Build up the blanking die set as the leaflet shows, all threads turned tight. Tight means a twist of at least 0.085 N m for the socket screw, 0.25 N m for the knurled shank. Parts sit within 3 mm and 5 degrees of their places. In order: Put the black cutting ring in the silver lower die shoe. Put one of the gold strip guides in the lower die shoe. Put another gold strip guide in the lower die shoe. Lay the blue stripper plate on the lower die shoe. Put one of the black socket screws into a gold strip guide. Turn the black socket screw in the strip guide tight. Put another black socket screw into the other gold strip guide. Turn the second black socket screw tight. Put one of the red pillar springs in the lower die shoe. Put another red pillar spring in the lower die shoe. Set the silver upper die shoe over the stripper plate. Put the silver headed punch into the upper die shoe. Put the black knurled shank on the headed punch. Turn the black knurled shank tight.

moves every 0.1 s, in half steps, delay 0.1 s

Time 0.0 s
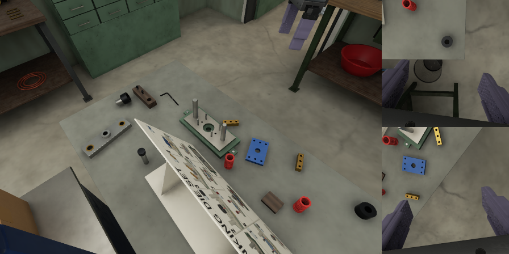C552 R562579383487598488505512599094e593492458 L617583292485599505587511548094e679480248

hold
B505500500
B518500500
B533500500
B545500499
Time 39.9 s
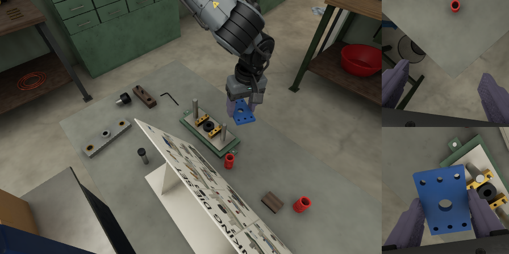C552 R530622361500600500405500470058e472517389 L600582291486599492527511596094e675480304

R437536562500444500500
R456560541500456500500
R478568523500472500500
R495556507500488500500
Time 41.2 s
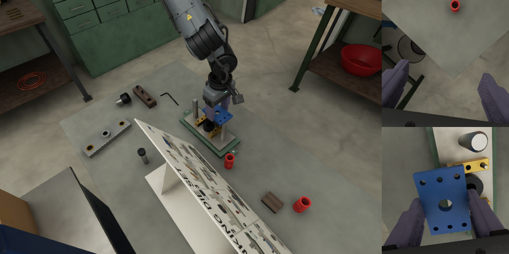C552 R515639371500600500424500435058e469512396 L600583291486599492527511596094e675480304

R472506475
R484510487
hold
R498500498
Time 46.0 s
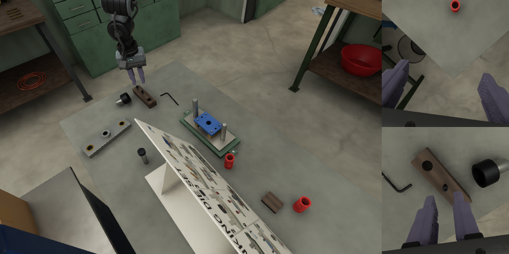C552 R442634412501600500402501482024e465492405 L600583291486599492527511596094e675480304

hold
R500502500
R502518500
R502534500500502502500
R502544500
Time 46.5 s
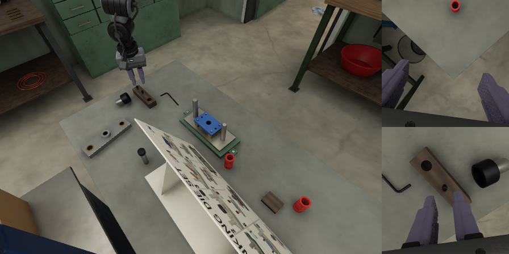C552 R442636412501600500402501481024e465494405 L600583291486599492527511596094e675480304

R502546502
R500538500
R500524500
R498512500
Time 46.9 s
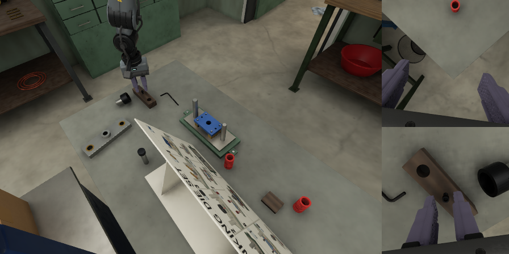C552 R442645413500600500402500482024e467503406 L600583291486599492527511596094e675480304

hold
hold
R500498500502500500476
hold
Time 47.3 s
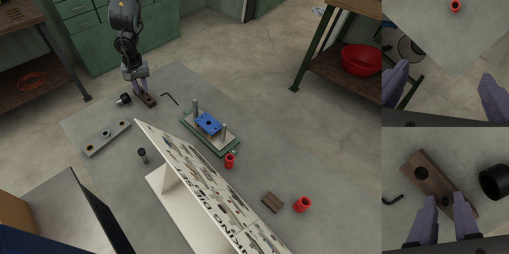C552 R442647413500600500402500482024e467505406 L600583291486599492527511596094e675480304

R500500500500500500500
hold
hold
hold
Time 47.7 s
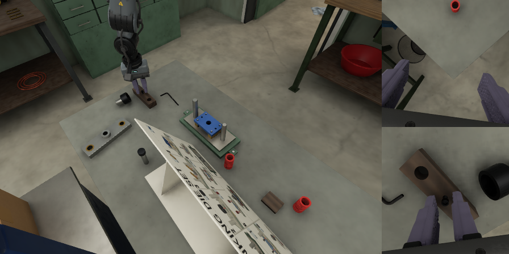C552 R442647413500600500402500482014e467505405 L600583291486599492527511596094e675480304

hold
hold
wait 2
R500484500
R500470500
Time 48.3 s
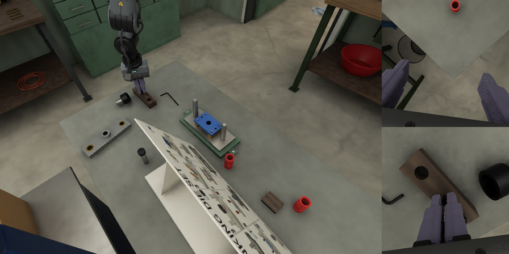C552 R442647413500600500402500482007e467505405 L600583291486599492527511596094e675480304

R498462500
R502460498
R512450492500492500500
R521442481500484500500
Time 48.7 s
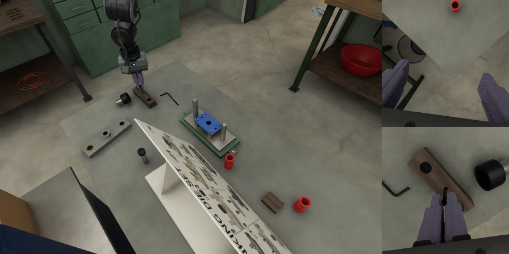C552 R443638412500600500402500482007e465497405 L600583291486599492527511596094e675480304

R540446468500476500500
R558454457500470498500
R569464451500466498500
R572472447500466500500e501470504
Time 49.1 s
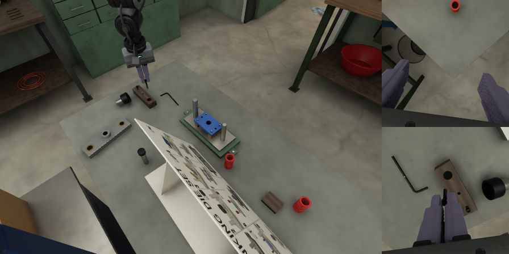C552 R453626405500600500407500462007e464483405 L600583291486599492527511596094e675480304

R572480445500466500500e501482504
R572486445500466498500e500490500
R574488448500466498500e500498500
R574488446500466500500
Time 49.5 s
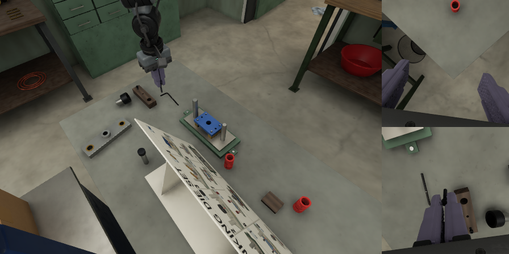C552 R469622393500600500420500439007e465478405 L600582291486599492527511596094e675480304

R574488446500466500500
R574488446500466500500
R574488446500466498500
R574488446500466498500
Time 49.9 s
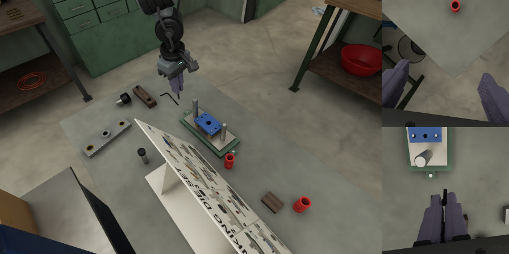C552 R485619381500600500439500421007e464480404 L600582291486599492527511596094e675480304

R574490446500466500500
R574494446500466500500
R574502446500466500500
R570512447500466500500
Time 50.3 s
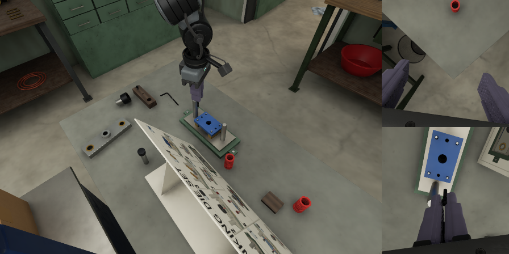C552 R501618368500600500462500407007e464488402 L600583291486599492527511596094e675480304

R563528454500470500500
R549544464500476500500
R528546480500486500500
R509536493500494500500
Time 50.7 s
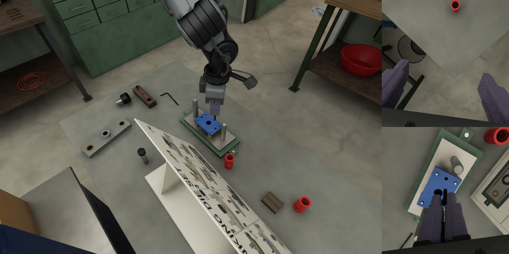C552 R514625359500600500482500402007e467504395 L600583291486599492527511596094e675480304

R498520500
hold
hold
hold
R502516502
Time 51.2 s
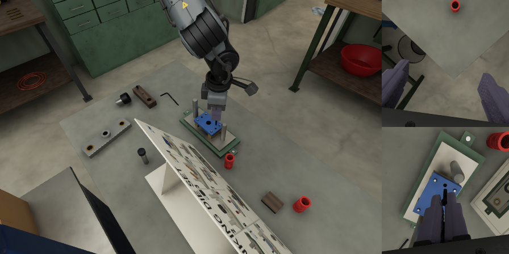C552 R514628359500600500484500401007e468509394 L600583291486599492527511596094e675480304

R502530502500500502500
R502528500
R500520500
hold
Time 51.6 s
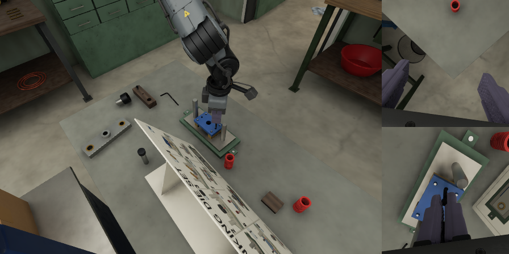C552 R514633359499600500484500401007e469512394 L600583291486599492527511596094e675480304

hold
R500500500
hold
R500504500
R500518500
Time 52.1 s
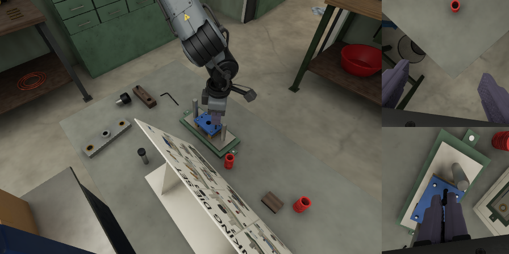C552 R514634359499600500484500401007e469513394 L600583291486599492527511596094e675480304

R502532500
R500534500
R500526500
R500514500
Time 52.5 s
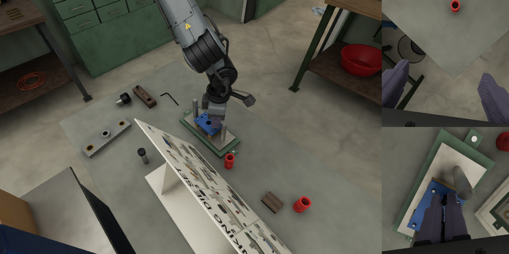C552 R514640359499600500484500401007e471517393 L600583291486599492527511596094e675480304

hold
hold
R500500502500548498500
R500500500500598498500
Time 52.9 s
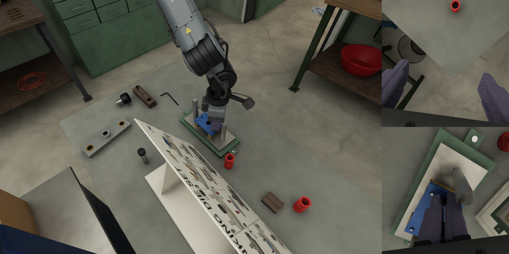C552 R514642359499600500484499401008e472518393 L600582291486599492527511596094e675480304

R500500500500614498500
R500500500500614500500
R500500500500614500500
R500500500500614500500
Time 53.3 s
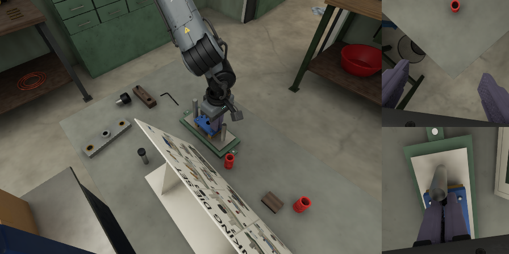C552 R514642359500600500418500443007e472519395 L600583291486599492527511596094e675480304

R498500500500614500500
R498500500500614500500
R498500500500614500500
R498500500500616500500
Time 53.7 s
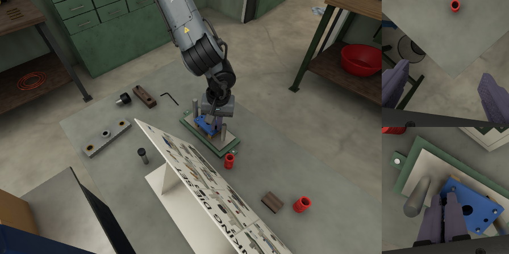C552 R514642359500600500403500525007e472520397 L600583291486599492527511596094e675480304

R498500500500616500500
R498500500500616500500e503504507
R496500499500614500500
R496500499500614500500
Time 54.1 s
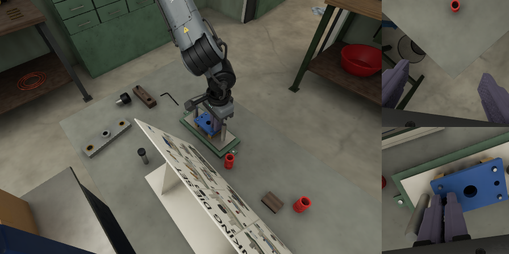C552 R514642359500600500458500591007e473522400 L600582291486599492527511596094e675480304

R496500501502614500500
R496500501502616500500
R496500501500616502500
R498500502500614502500
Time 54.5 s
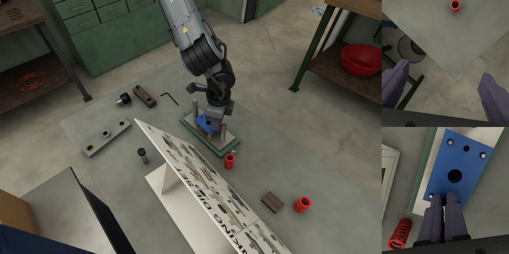C552 R514642359501600500542500591007e474523403 L600583291486599492527511596094e675480304

R498500502502614500500
R498500502502614500500
R498500502500614500500
R498500502500614500500
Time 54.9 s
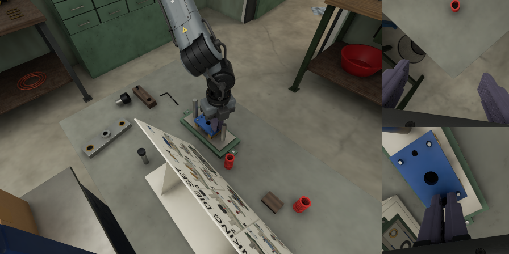C552 R514642358500600500597500526007e476526407 L600582291486599492527511596094e675480304

R498500502500614500500
R500500502500616500500
R500500502500614500500e516518523
R500500502500608500510
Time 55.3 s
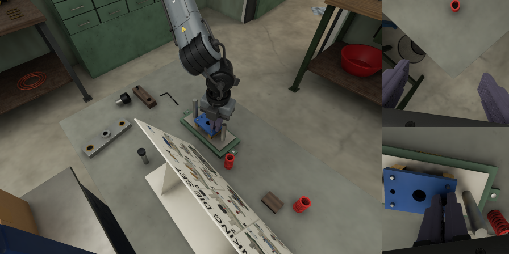C552 R514642358500600500582500443007e479530412 L600582291486599492527511596094e675480304

R500500502500566500505
R500500502500522500500
hold
hold
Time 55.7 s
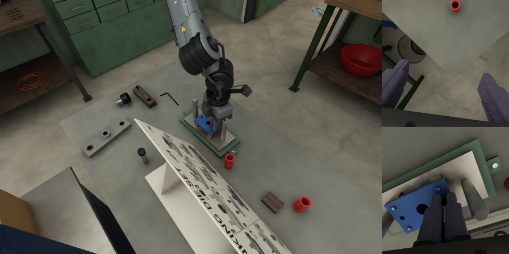C552 R514642359500600500543500410007e482532416 L600582291486599492527511596094e675480304

hold
hold
R500500498500500500500
hold
hold
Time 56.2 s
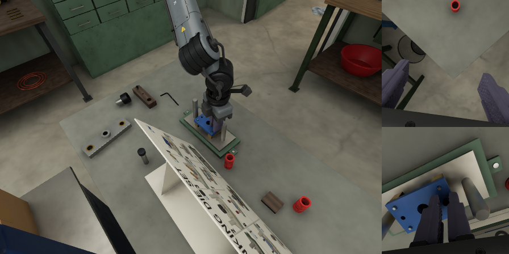C552 R514642359500600500543500410012e482532416 L600583291486599492527511596094e675480304

hold
R500494500500454500500
R500490500500406500500
R498492500500390500500
R500498500500390500500
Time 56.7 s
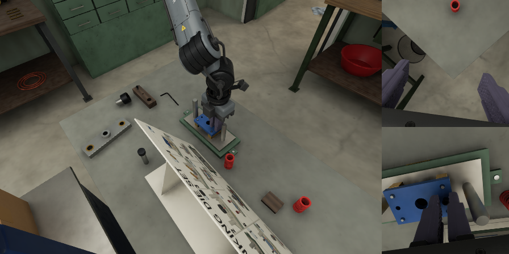C552 R514641359500600500571500430012e479530413 L600583291486599492527511596094e675480304

R502500500500390500500
R500500500500388500487
R498500500502388500500
R500500500500390500500
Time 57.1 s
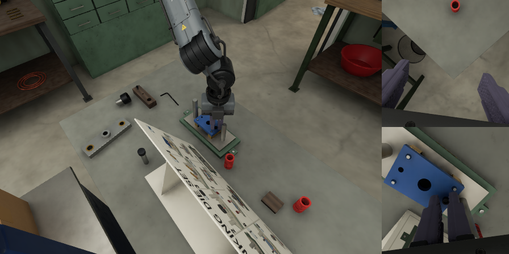C552 R514640359500600500600500507012e476526408 L600583291486599492527511596094e675480304

R500500500500390500500
R500500502500388500500
R500500500500388500500
R500500500500390500500
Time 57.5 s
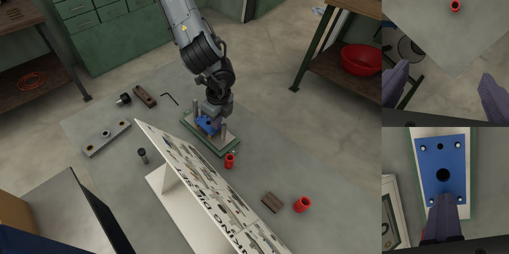C552 R514641359500600500561500579000e474523404 L600583291486599492527511596094e675480304

R502500500500390500500
R500500500500388500500
R500500500500388500500
R498500500500390500500
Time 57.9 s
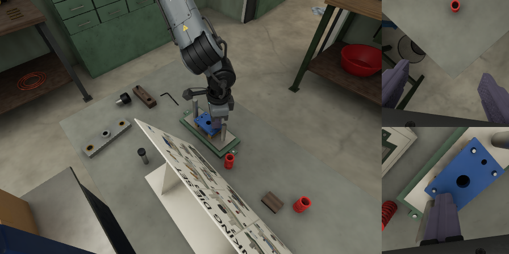C552 R514641359500600500481500598000e473521401 L600583291486599492527511596094e675480304

R500500500500390500500
R500498500500388500500
R502498498500388500500
R500500498500390500500
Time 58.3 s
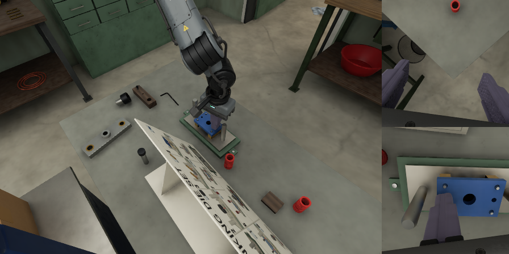C552 R514640359500600500414500551000e472520398 L600583291486599492527511596094e675480304

R500500500500390500500
R498500502500388500500
R500500500500388500500
R500500500500390500500
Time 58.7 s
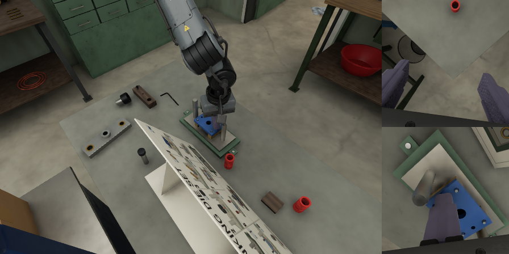C552 R514640359500600500405500470000e472519396 L600583291486599492527511596094e675480304

R500500500500390500500
R500502500500396500500
R500508500500434500500
R500514500500486500500
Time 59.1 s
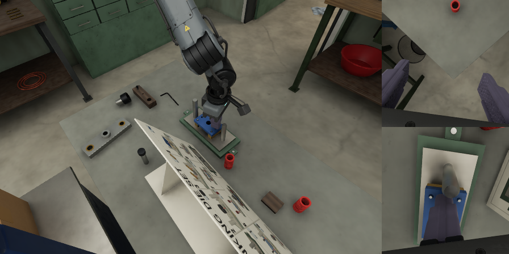C552 R514641359500600500457500410000e471518394 L600583291486599492527511596094e675480304

R502512500500546500500
R502514500500594500500
R502514500500616500500
R500514500500620500500
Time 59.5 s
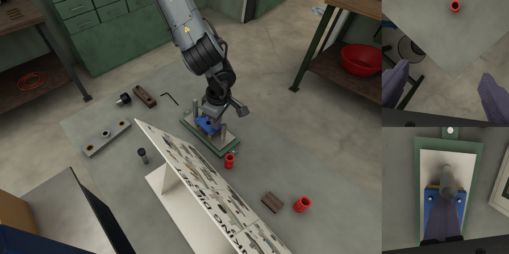C552 R514641359500600500436500423000e472519395 L600583291486599492527511596094e675480304

R500514500500620500500
R500514498500620500500
R500514498500622500500
R498514498500622502500
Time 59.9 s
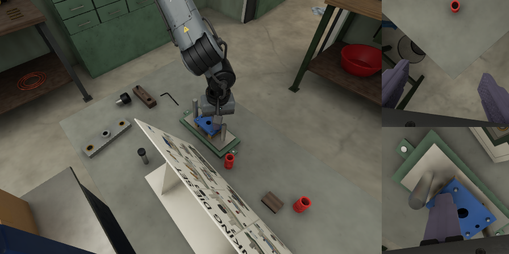C552 R514641359501600501400501501000e472520397 L600583291486599492527511596094e675480304

R498514498500620502500
R498514498500620502500
R496514497500622502500
R496514499500620502500
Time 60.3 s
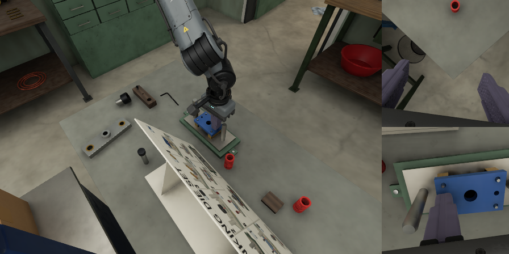C552 R514641359500600501439500579000e473522400 L600583291486599492527511596094e675480304

R496514499500620502500
R496514499500620502500e508514514
R496514499500620502500
R496514501500622500500
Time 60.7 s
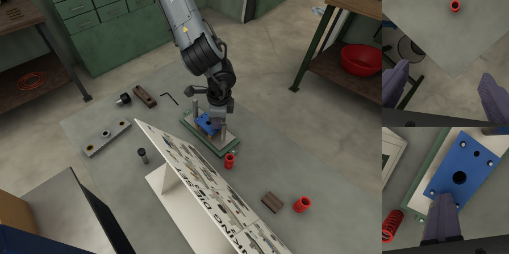C552 R515641359500600500523500597000e474524403 L600583291486599492527511596094e675480304

R496514501500622500500
R496514501500620502500
R495514503500620502500
R497514504500620500500
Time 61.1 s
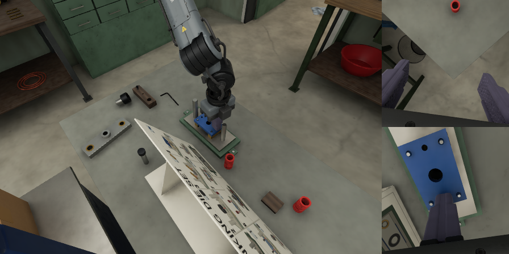C552 R514641358501600500590500544000e476526407 L600583291486599492527511596094e675480304

R497514504502622500500
R497514504502622500500
R499514504500620502500
R499514504500620502500
